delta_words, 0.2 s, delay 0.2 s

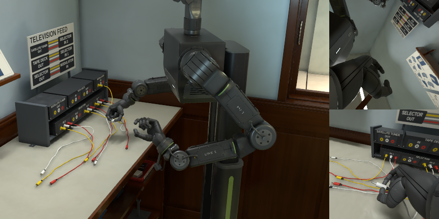R -216 787 1871, -14 84 -52, -93 7 37, 2, tips 15 28 90, 16 47 92, 6 37 56, -8 35 50, -18 34 45. L -90 601 1402, -89 -41 -21, 2 43 -90, 11, tips 14 -23 91, 14 -56 92, 6 -37 63, -8 -34 56, -18 -33 50. Base. Camera 892, 1 36 93, 100 -3 0

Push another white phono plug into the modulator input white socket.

R left 5 up 32 away 100 tipnear 1 cw 20 tipright 4 close 1t501505498i500495498m500500498r499501498l501500498 L right 0t500501500i500500500m500500500r500500499l501500499 B500500500
